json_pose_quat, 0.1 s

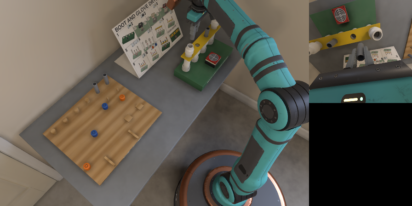R 694 -210 257, 0 1 -100, -27 96 1, 20. Base. Camera 156 432 989, 40 -30 -87, -60 -80 0
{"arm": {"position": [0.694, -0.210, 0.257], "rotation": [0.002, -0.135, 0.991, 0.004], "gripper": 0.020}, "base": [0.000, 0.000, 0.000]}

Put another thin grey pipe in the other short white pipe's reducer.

{"arm": {"position": [0.678, -0.240, 0.241], "rotation": [0.001, -0.135, 0.991, 0.002], "gripper": 0.010}}
